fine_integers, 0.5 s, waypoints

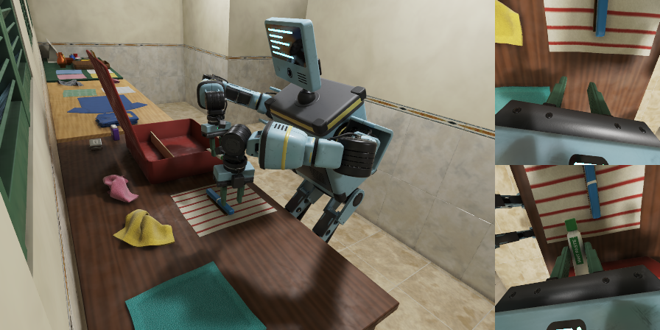R 457 -122 156, -1 15 -99, 100 5 0, 28. L 571 195 150, -2 -10 -100, -98 18 0, 40. Base. Camera 956 843 654, -50 -74 -45, -85 53 6
45738,-12213,15640,-20890,-21977,-1539,2784,57109,19525,15031,19577,-23585,960,4022,0,0,0

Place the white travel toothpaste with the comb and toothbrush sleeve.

47557,-291,9813,-21236,-21546,-1544,2588,57106,19518,14993,19563,-23609,942,4022,1,0,1
